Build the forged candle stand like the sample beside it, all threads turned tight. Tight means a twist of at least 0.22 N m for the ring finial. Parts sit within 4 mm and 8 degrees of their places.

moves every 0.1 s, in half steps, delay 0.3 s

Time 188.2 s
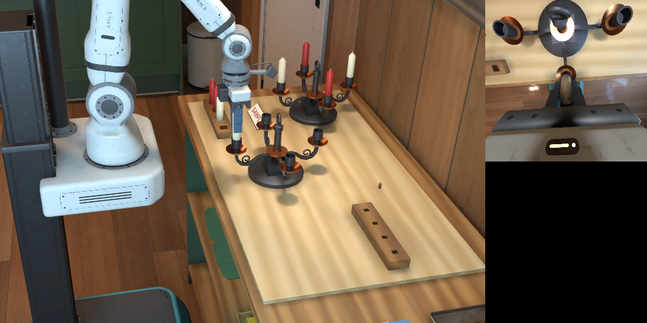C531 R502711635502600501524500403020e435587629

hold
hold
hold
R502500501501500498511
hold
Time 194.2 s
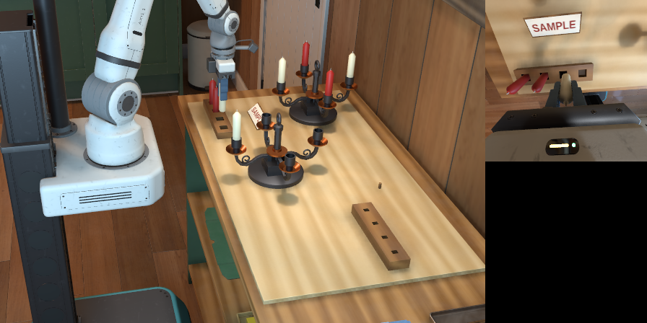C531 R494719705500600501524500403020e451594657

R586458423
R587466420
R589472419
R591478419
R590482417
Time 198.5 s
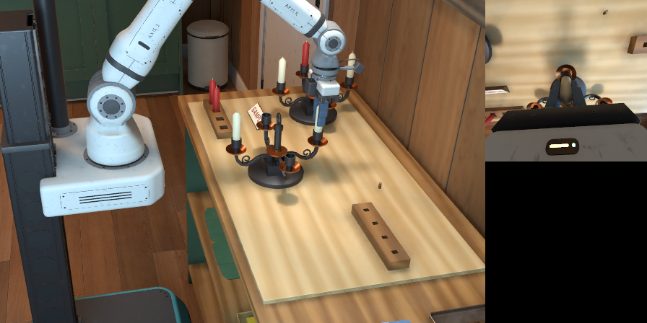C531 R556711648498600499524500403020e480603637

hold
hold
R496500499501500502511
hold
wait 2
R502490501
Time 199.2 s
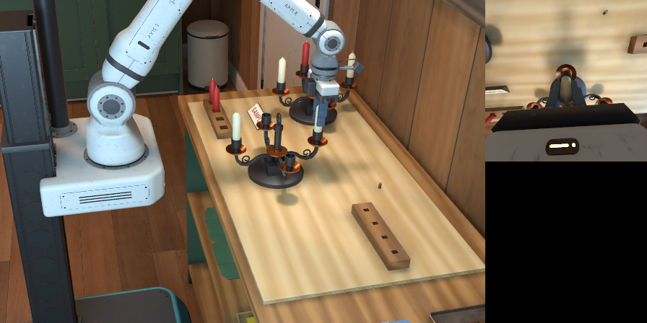C531 R556711647498600500524500403026e479602636

R502472501
R502450501499500498500
R502430499
R493426511500500500505
R477438528
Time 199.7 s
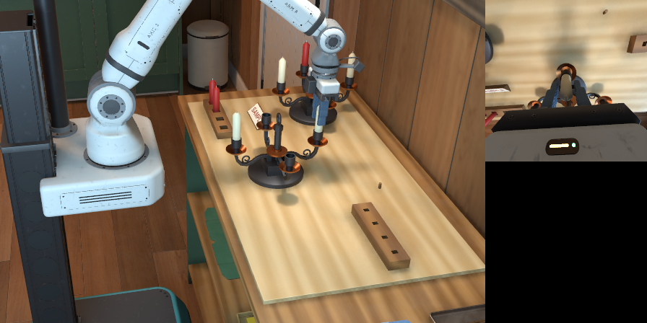C531 R556709648497600500524500403031e479602636

R456456555
R435474578
R423490594
R419500599
R417508600502500499500
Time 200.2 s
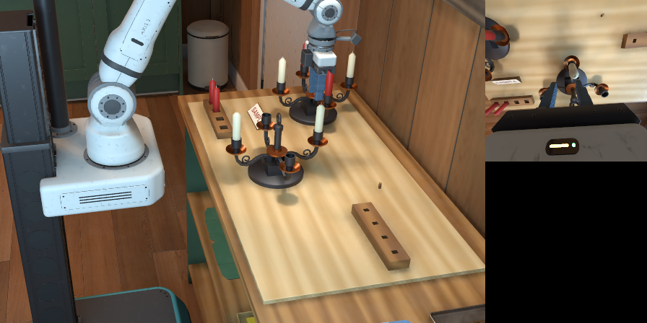C531 R549692656498600499524500403036e466595639

R417514600
R417518600
R419522599500500500500
R419526599
R421528599
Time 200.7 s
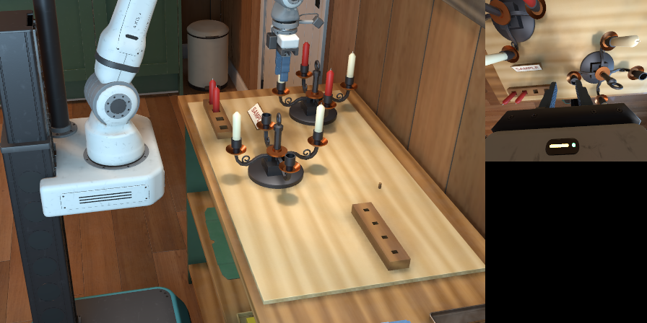C531 R527693682499600500524500403036e454592645

R420532597
R420534597502500499500
R421536599
R422542596
R427546592
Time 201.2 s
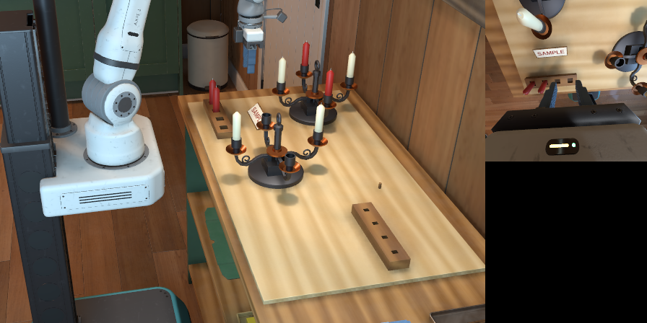C531 R508700706499600499524499403036e451592652

R435548582
R448546565
R466542541
R483532522
R494518508
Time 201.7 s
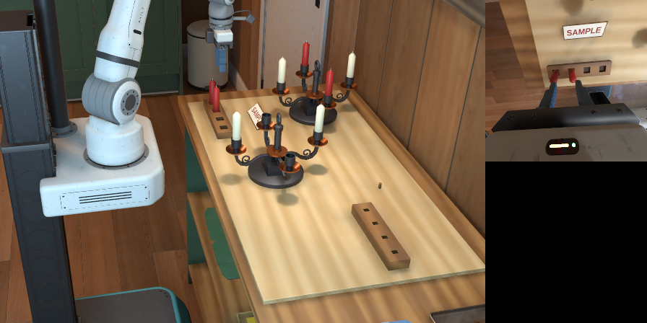C531 R488711730500600499524499403036e449597667

R499508502
hold
hold
hold
hold
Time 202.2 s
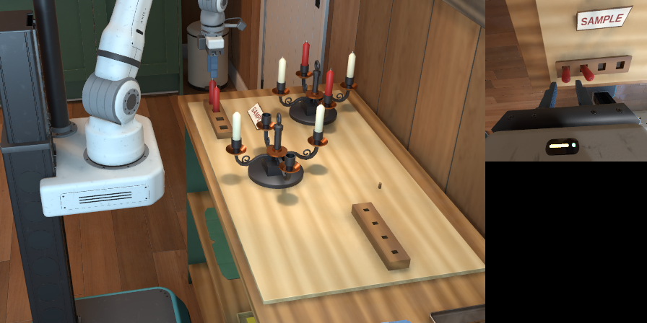C531 R483718736500600500524500403036e449600673

hold
R502508499
R502516499
R502526499
R500536500
R500544500
R500546500
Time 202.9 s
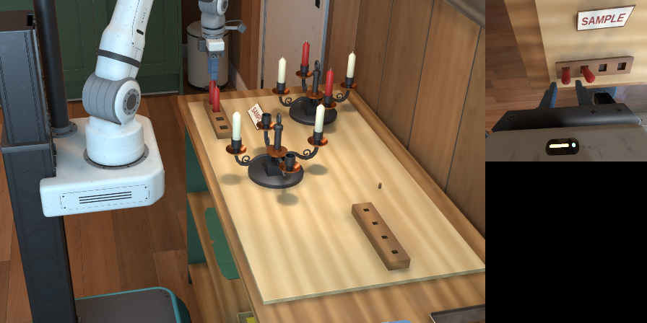C531 R483720736500600500524500403036e450601674

R500544500
R500538500
R500530500
R500520500499498498480
R499512498
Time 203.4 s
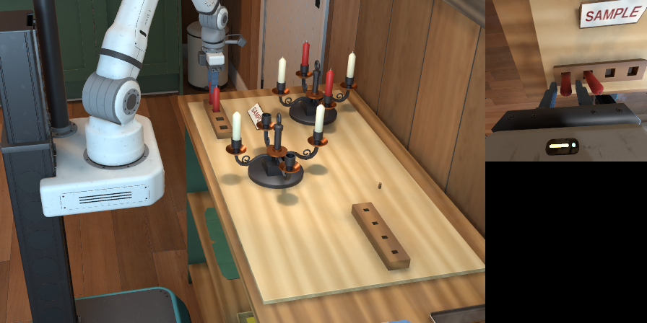C531 R483733736499600500524500403036e454606681

R500506500500500500500
R500502500
hold
hold
hold
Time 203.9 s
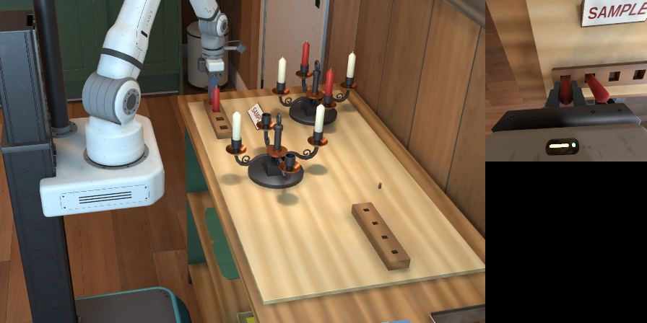C531 R483736736500600500524500403020e455607683

hold
R500482500
R500462500
R500434500
R502414499
R507406489
R514408475
R531420449
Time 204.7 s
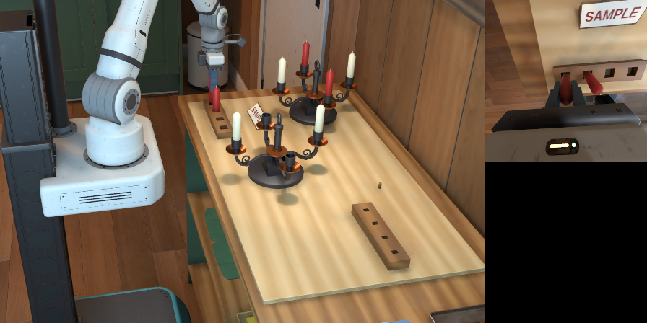C531 R484728736500600500524500403020e452604679

R544432424
R554448407
R558462401
R560476399
R562482398
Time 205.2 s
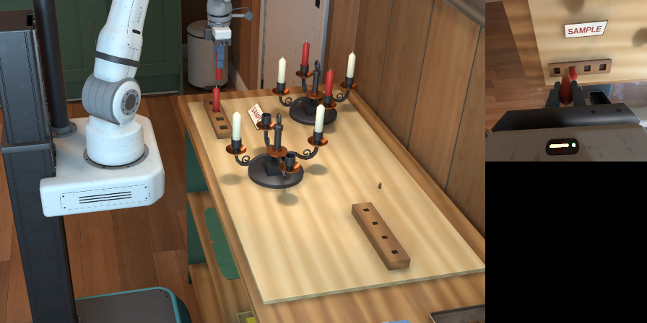C531 R491704723500600500524500403020e447593658

R561490396
R562494394
R562500394
R561504396
R556510406499500498500
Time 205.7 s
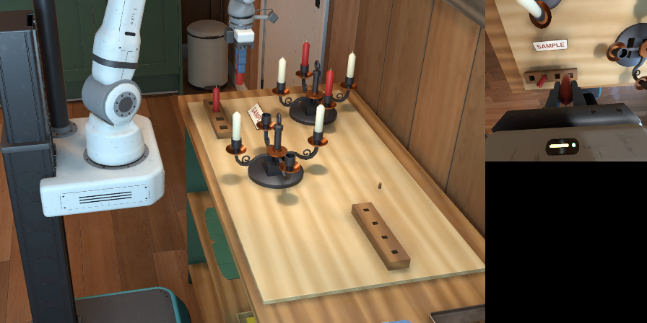C531 R507699696500600500524500403020e447590645

R548514421
R535518442
R523520464
R509514483
R503508495500500500500
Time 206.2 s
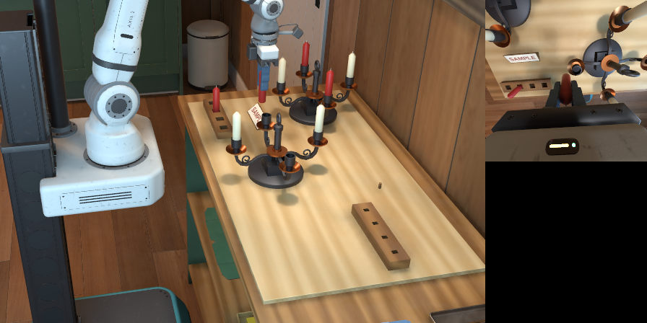C531 R522700672500600501524500403020e452590640

R500504500
hold
hold
hold
R500500500
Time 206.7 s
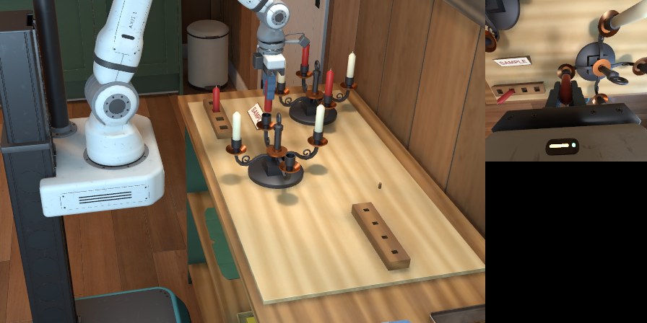C531 R524703668500600500524500403020e453591640

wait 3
R498502501
R496506499498500499500
R496508499496500499500
R496508501496500499500
R498508501
R498508501
R499506498
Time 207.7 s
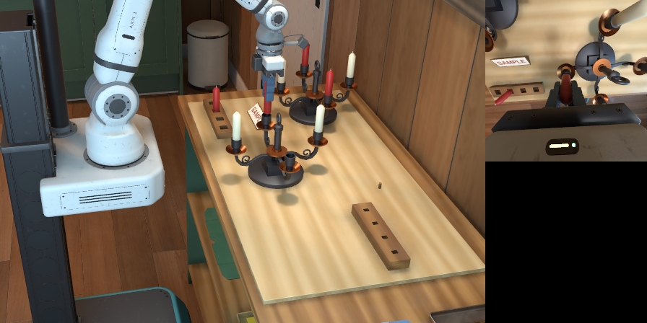C531 R523705668501600498524498403020e454591641

R499504498
R500506500
R500508500
R500510500
R499512498
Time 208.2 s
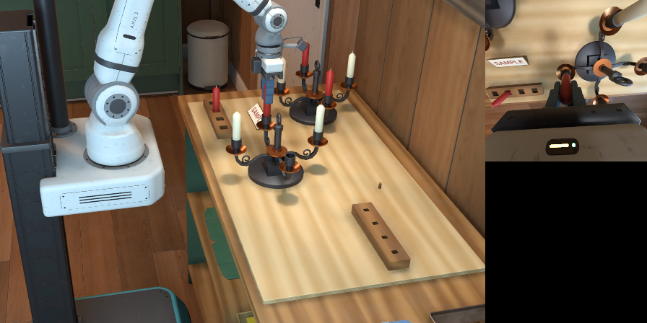C531 R523706668501600498524497403020e454591641

R500512500
R500512500
R500510500
R499508498
R500506500
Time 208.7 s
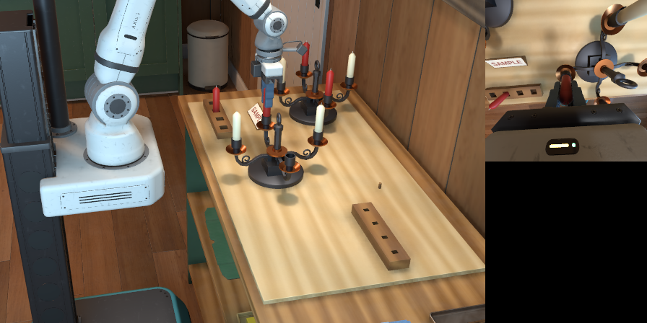C531 R523709668501600498524498403020e456592642

R500504500
R501502498
R501500496
hold
hold
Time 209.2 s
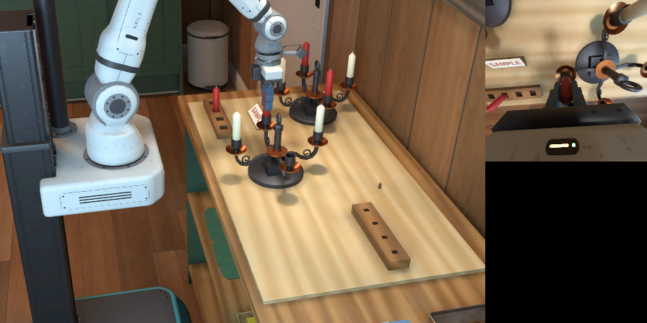C531 R523711668501600498524498403020e457592642

hold
R499500498498500501511
hold
hold
hold
R500492500
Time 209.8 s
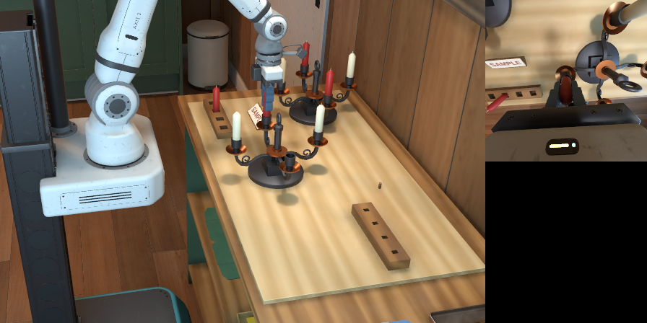C531 R523711668500600498524498403022e457592642

R501474502502500499500
R501450502
R501432502
R494430508500500500505
R484442524
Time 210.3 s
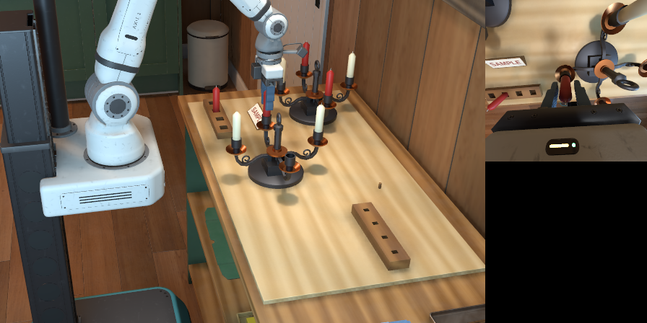C531 R523708668501600499524498403031e454591641

R470462546
R455486572
R441506590
R433520599
R431530600502500501500
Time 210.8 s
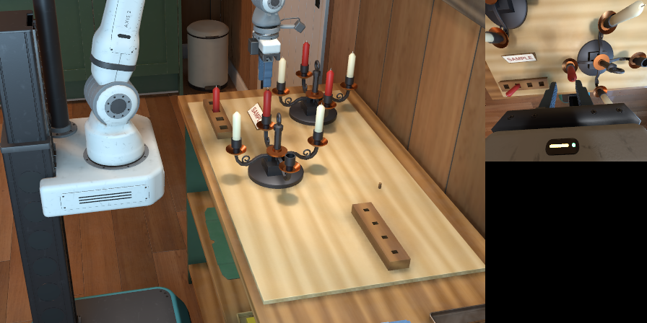C531 R518693675501600499524498403036e445589640

R433540599
R435546596
R437552596
R441554588502500501500
R449556575
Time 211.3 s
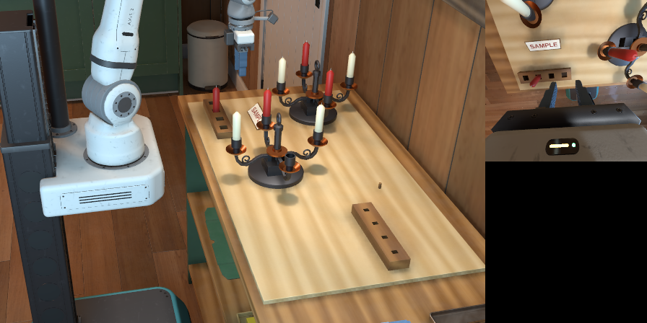C531 R503699699501600499524499403036e445590647

R461554559
R476546538
R487532519
R495516506
R498506501
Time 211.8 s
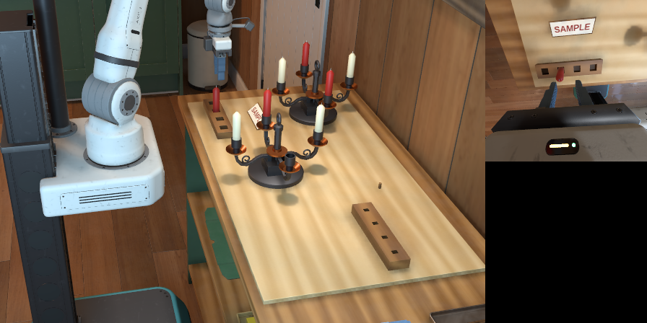C531 R488713720500600499524499403036e448595662

R500504500
hold
hold
hold
hold
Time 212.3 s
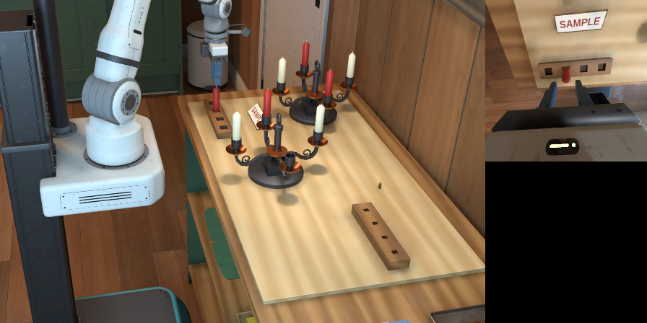C531 R486718723500600500524500403036e449596666

R500506500
R500516500
R502528499
R502536499
R500542500
R498546501
R500544500
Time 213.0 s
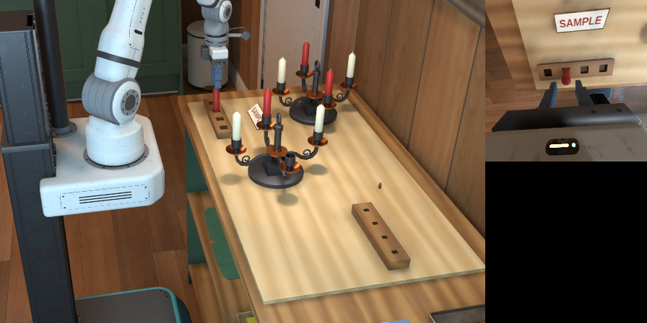C531 R487722723500600500524500403036e451598668

R500540500
R500530500
R500520500500500500480
R499512498
R500506500
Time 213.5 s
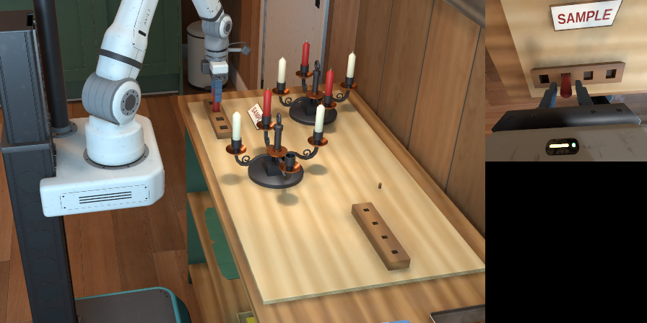C531 R487734723500600500524500403036e455603675

R500502500
hold
hold
hold
hold
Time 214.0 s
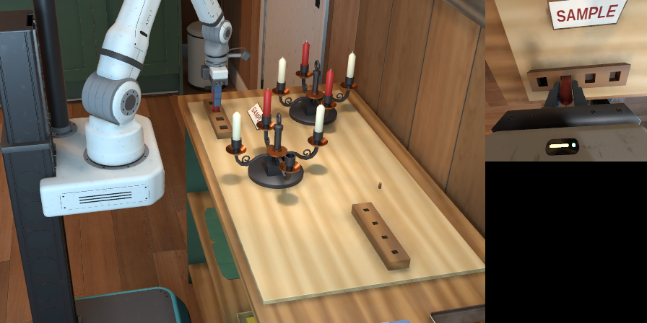C531 R487736723500600500524500403021e456604676

R500480500
R501460498
R505446490
R512442476
R521434452
R531430428
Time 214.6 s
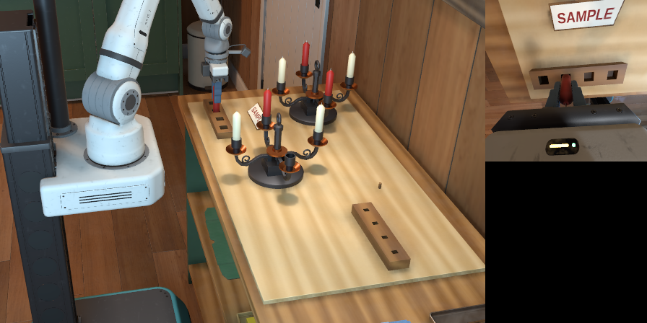C531 R487732723500600500524500403020e455602673

R538430411
R545434405
R546438401
R547442398
R548446396
